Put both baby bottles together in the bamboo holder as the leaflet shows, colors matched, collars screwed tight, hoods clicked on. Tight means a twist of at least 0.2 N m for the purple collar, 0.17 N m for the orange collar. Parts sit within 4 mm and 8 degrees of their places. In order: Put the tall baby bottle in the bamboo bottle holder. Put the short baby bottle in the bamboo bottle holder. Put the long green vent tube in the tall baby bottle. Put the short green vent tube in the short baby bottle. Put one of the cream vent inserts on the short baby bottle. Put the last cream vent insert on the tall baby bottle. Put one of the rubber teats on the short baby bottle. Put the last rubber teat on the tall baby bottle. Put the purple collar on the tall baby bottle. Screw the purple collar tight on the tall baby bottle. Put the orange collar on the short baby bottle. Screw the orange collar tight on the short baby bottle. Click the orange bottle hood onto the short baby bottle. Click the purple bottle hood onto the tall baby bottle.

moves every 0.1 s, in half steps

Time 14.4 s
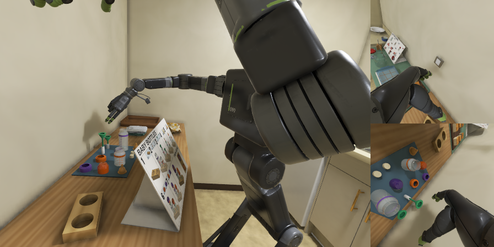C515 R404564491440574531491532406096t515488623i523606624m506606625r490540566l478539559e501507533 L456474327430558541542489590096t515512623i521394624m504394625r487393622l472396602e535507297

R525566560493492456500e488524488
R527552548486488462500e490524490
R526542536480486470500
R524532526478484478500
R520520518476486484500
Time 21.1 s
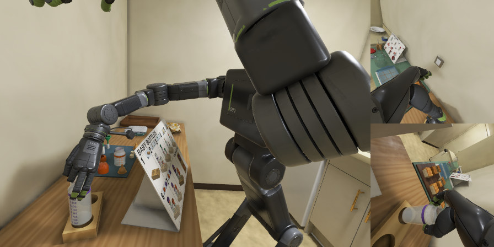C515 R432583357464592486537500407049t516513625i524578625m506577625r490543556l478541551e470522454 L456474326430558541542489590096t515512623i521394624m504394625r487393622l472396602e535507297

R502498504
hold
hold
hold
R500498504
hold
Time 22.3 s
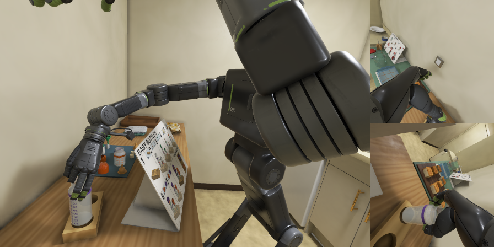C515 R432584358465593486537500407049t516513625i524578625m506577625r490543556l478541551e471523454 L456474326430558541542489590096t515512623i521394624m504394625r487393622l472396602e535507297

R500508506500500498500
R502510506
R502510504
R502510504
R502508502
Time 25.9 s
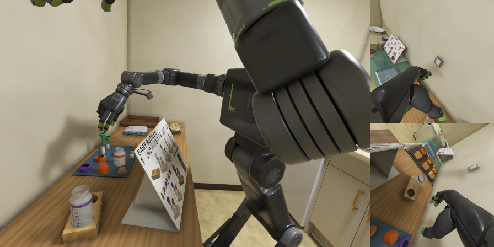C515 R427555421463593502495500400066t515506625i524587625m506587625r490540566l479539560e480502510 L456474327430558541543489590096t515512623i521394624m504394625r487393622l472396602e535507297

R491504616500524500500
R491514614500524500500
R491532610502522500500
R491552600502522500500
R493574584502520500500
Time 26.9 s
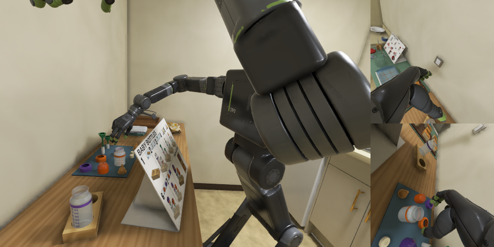C515 R424586458466593512466500406066t515506625i524587625m506587625r490540566l479539560e496511529 L456475327430558541542489590096t515512623i521394624m504394625r487393622l472396602e535507297

R502542502
hold
hold
hold
hold
R502498498
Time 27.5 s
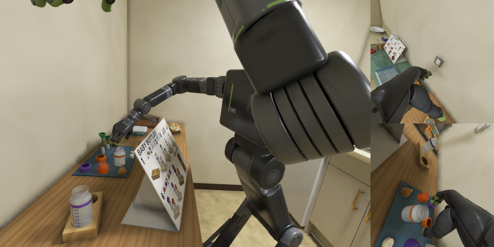C515 R424590458465593512466500406066t515506625i524587625m506587625r490540566l479539560e495512528 L456474327430558541543489590096t515512623i521394624m504394625r487393622l472396602e535507297

R502500498t500498500i500502500m500502500
R502514494
R500530492502502500500t500499500m500502500
R500550492
R500556496
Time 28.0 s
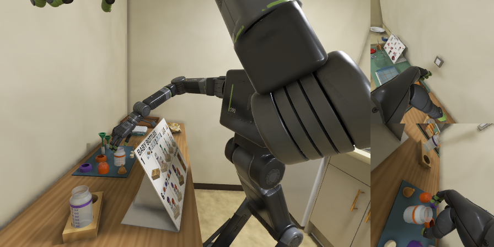C515 R423595457466593513465501406069t515504625i524589625m506589625r490540566l479539560e493514526 L456474327430558541542489590096t515512623i521394624m504394625r487393622l472396602e535507297

R504552500
R504540500
R504522500
hold
hold
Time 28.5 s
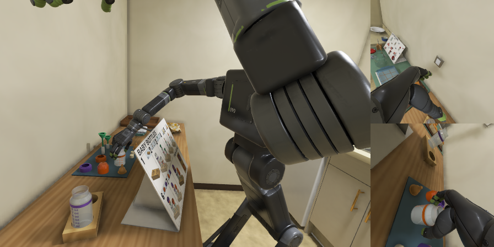C515 R424604457466593513465501406069t515504625i524589625m506589625r490540566l479539560e491518524 L456474327430558541542489590096t515512623i521394624m504394625r487393622l472396602e535507297

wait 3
R502498496
hold
hold
R502496500
hold
hold
R502498500500498502500t500505500i500494500m500494500
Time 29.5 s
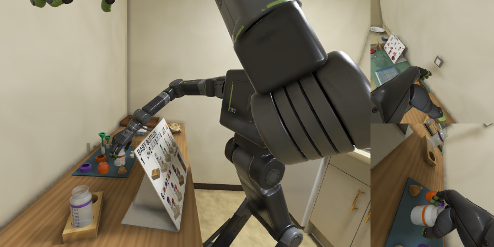C515 R424604457466593513465501406069t515505625i524589625m506589625r490540566l479539560e491518523 L456474327430558541542489590096t515512623i521394624m504394625r487393622l472396602e535507297

Rt500510500i500488500m500489500
R502498500500496500500t500511500i500488500m500488500
R502496500500496500500t500510500i500489500m500489500
R502496498500496500500t500498500i500501500m500495500
R502492498500496500500t500503499i499499499m500499499
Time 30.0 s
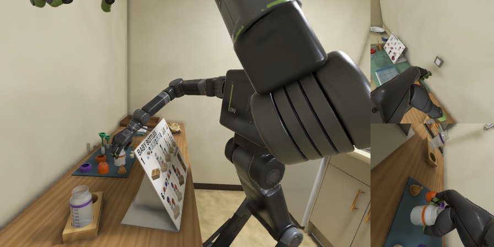C515 R424604457465593512468500405052t515510625i524578626m506576626r490540566l479539560e491518523 L456474327430558541542489590096t515512623i521394624m504394625r487393622l472396602e535507297

R502472496500494500500t501510499i499497500m500498499r500501498l500500498
R502448490500492500500t501516498i499493499m500496498r500500497
R506428466500484500500m500494498r500500497l501500497
R505424438500474500500t500515498i500490499m500492498r500500497e482472482
R507434410500466500500r500500497l501501497
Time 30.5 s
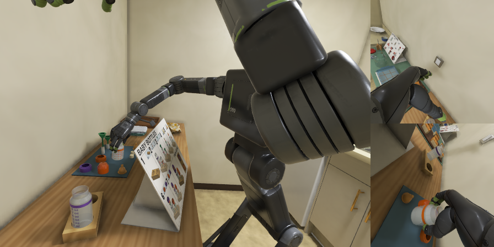C515 R424591449463593507481500402049t515513624i524577625m506577625r490540562l479539556e490513523 L456474327430558541543489590096t515512623i521394624m504394625r487393622l472396602e535507297

R505452398500462500500r500500497
R507470392500460500500t501515498r500500497l500500498
R507480394500460500500i499492499r500501497l500500498
R507488398500460500500
R505492398498460500500e459522422
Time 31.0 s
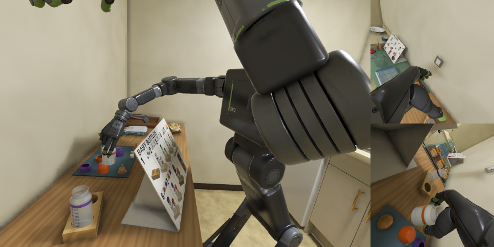C515 R424585423463593495515501401049t515513624i524577626m506577625r490541558l479540553e480514510 L456474327430558541542489590096t515512623i521394624m504394625r487393622l472396602e535507297

R507498396498460500500r499501498l500501498e463522418
R505502394498460502500e463526406
R507508390500460502500
R505512386500462502500t502515498r500502499l500501499
R507520388500466500500
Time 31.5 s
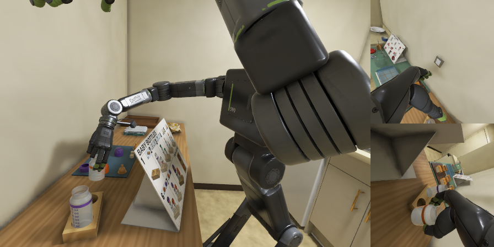C515 R424587399466593484543500410049t515513624i524577626m506577625r490542556l478541551e472521487 L456474327430558541542489590096t515512623i521394624m504394625r487393622l472396602e535507297

R505526396500470500500
R505532420
R505534446500492502500e501522428
R504522476
R502506492
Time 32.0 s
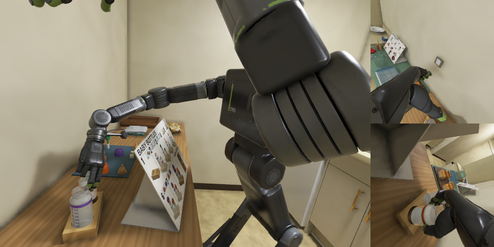C515 R425594380469593480556500417049t515513624i524577626m506577625r490543556l478542551e471528466 L456475326430558541542489590096t515512623i521394624m504394625r487393622l472396602e535507297

R500498502
hold
hold
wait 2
R502496504
hold
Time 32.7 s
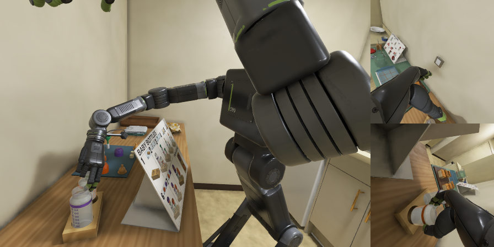C515 R425594380469593479555500417049t515513624i524577626m506577625r490543556l478542551e471528466 L456474326430558541542489590096t515512623i521394624m504394625r487393622l472396602e535507297

hold
R500498502
hold
hold
R504500500500500498500
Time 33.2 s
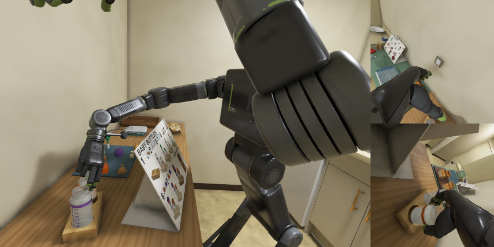C515 R425594381469593480555500417049t515513624i524577626m506577625r490543556l478542551e471528466 L456474327430558541542489590096t515512623i521394624m504394625r487393622l472396602e535507297

R504504500502500496500
R502506500502500492500
R500506500504500492500
R502508498504500492500
R502508498
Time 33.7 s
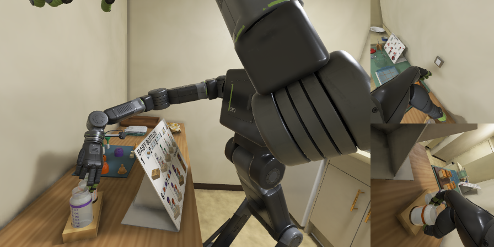C515 R425596380474595482555499417049t515513624i524577626m506577625r490543556l478542551e471529462 L456474327430558541542489590096t515512623i521394624m504394625r487393622l472396602e535507297

R502510500
R502508502500500498500
R502510502
R502508502
R502510502
